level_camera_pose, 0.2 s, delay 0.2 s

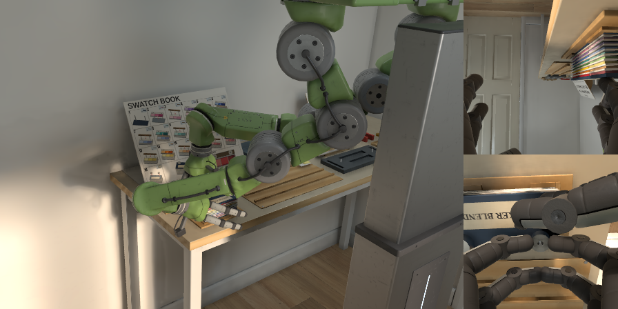R -72 661 1224, -4 100 5, -80 0 -60, 13, tips 19 -14 130, 18 15 130, -18 6 130, -18 -5 130. L 4 635 1119, 71 41 58, -63 -1 78, 126, tips 19 71 147, 18 -72 147, -18 -71 147, -18 71 147. Base. Camera 711, 2 39 92, 100 -4 0
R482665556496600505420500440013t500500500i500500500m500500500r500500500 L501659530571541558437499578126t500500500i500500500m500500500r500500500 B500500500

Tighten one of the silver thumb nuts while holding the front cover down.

R483665557498600507406500465000t499515491i501476484m500480484r500520484 L501659530571541557437500578126t501500500
